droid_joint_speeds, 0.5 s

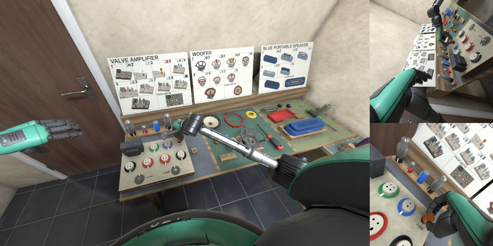R joints 25 33 -46 112 16 -74 42, 453 -85 94, 0 0 -100, 98 18 0, 15, tips 11 33 124, 24 62 125, 6 65 125, -10 43 56, -22 42 51. L joints -11 47 25 116 92 -68 -76, 432 333 240, 52 -7 -85, -28 93 -25, 96, tips 15 12 123, 21 -106 124, 4 -106 125, -13 -107 122, -28 -104 102. Torso joints 366. Base. Head -14 46. Camera 89 -19 603, 66 -17 -73, -25 -97 1

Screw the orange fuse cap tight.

[-0.04, -0.26, 0.00, -0.07, -0.46, -0.43, 0.55, 0.99, 0.006, 0.002, -0.001, 0.000, 0.000, 0.000, 0.001, -0.003, -0.002, 0.000, 0.000, 0.000, 0.000, 0.000, 0.000, 0.00, 0.00, 0.00, 0.00, 0.00, 0.00, 0.00, 0.00, 0.000, 0.000, 0.000, 0.000, 0.000, 0.000, 0.000, 0.000, 0.000, 0.000, 0.000, 0.000, 0.000, 0.000, 0.000, 0.000, 0.000, 0.000, 0.000, 0.00, 0.00]
